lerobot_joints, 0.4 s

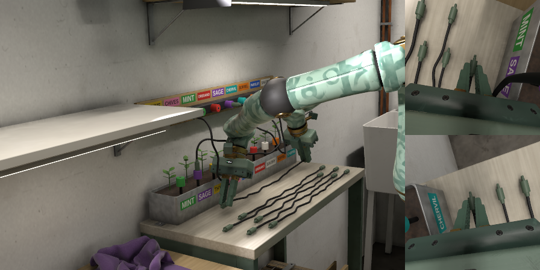R joints 85 25 -117 61 -130 92 -68, 550 -318 897, -2 -44 -90, -100 8 -2, 12. L joints 80 14 -106 56 -141 105 -71, 547 225 897, -3 45 -89, 100 7 0, 12. Torso joints 408. Base. Camera -202 1384 1362, 57 -80 -20, -82 -57 -4
{"right_j1.pos": 85.3, "right_j2.pos": 24.7, "right_j3.pos": -117.5, "right_j4.pos": 61.1, "right_j5.pos": -129.7, "right_j6.pos": 91.8, "right_j7.pos": -68.4, "right_grip.pos": 11, "left_j1.pos": 79.6, "left_j2.pos": 14.3, "left_j3.pos": -106.4, "left_j4.pos": 55.8, "left_j5.pos": -141.4, "left_j6.pos": 104.6, "left_j7.pos": -70.8, "left_grip.pos": 11, "t1.pos": 407.6, "forward.pos": 0.0, "left.pos": 0.0, "turn_left.pos": 0.0}

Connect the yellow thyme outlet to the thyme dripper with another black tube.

{"right_j1.pos": 93.4, "right_j2.pos": 40.5, "right_j3.pos": -114.1, "right_j4.pos": 90.1, "right_j5.pos": -129.7, "right_j6.pos": 93.9, "right_j7.pos": -57.3, "right_grip.pos": 0, "left_j1.pos": 88.5, "left_j2.pos": 26.3, "left_j3.pos": -109.0, "left_j4.pos": 86.8, "left_j5.pos": -144.8, "left_j6.pos": 113.0, "left_j7.pos": -67.2, "left_grip.pos": 0, "t1.pos": 407.9, "forward.pos": 0.0, "left.pos": 0.0, "turn_left.pos": 0.0}
